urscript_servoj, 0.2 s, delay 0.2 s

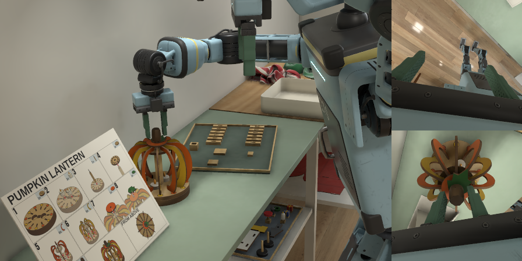R joints 100 37 -83 83 -94 94 -62, 547 -228 195, -1 0 -100, -95 -30 1, 38. L joints 6 135 45 104 -38 102 -138, 323 288 531, 0 0 -100, 0 -100 0, 110. Torso joints 486. Base. Camera 407 1362 812, 1 -93 -36, -100 0 -5
servoj([1.7468, 0.6392, -1.4457, 1.4462, -1.6416, 1.6450, -1.0735]) # right
rq_move(167) # right
servoj([0.1100, 2.3603, 0.7843, 1.8092, -0.6638, 1.7779, -2.4115]) # left
rq_move(0) # left
set_torso([0.486])
set_base([0.000, 0.000, 0.0000])

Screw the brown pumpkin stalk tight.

servoj([1.7522, 0.6385, -1.4522, 1.4434, -1.6361, 1.6439, -1.9730]) # right
set_base([0.000, 0.000, -0.0001])
